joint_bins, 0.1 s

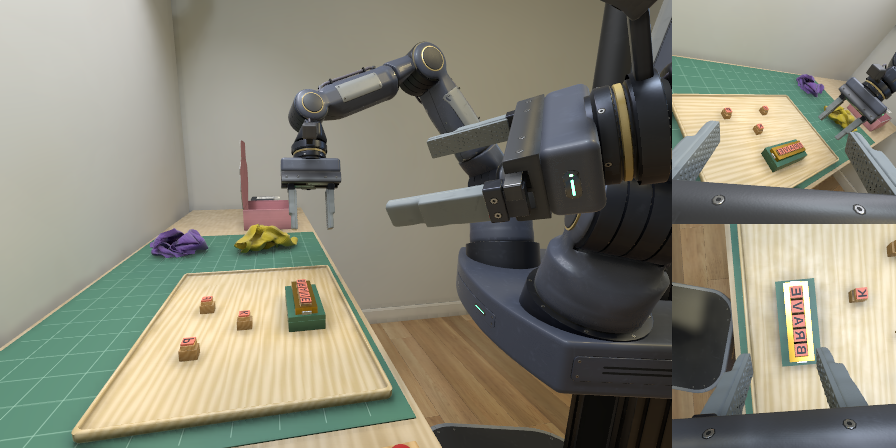R joints -25 42 0 79 4 63 99, 491 45 160, -8 36 -93, 97 25 1, 55. L joints 69 -9 5 126 69 80 72, 346 338 268, 82 -53 -23, -40 -81 44, 110. Torso joints 424. Camera 405 641 285, 7 -98 -21, -100 -7 0

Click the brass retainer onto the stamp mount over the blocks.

129 123 128 129 128 132 127 128 128 128 128 128 128 128 128 255 128
